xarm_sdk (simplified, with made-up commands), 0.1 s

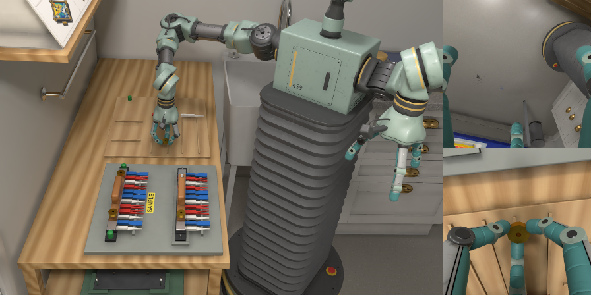R 316 -431 880, 0 -1 -100, 6 -100 1, 22, tips 0 -18 146, 18 10 146, -16 10 147. L 511 366 1260, 0 0 -100, 0 -100 0, 142, tips 0 82 147, 71 -41 147, -71 -41 147. Base. Camera 1352 494 1818, -69 -45 -57, -59 81 7
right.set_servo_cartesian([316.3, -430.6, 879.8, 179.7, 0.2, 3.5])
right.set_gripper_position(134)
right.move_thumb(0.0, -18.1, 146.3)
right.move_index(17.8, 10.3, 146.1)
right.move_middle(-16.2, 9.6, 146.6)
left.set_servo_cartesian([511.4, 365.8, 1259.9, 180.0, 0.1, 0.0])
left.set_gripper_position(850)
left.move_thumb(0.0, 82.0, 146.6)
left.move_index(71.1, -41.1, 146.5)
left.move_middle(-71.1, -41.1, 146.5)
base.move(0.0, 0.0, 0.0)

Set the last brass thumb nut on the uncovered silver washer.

right.set_servo_cartesian([353.2, -371.2, 886.4, 179.9, -0.3, 16.5])
right.set_gripper_position(44)
right.move_thumb(0.0, -13.7, 144.4)
right.move_index(12.6, 7.4, 144.0)
right.move_middle(-10.1, 5.5, 143.8)
left.set_servo_cartesian([511.4, 365.7, 1259.9, 179.9, 0.1, 0.0])
base.move(0.1, 0.0, 0.0)
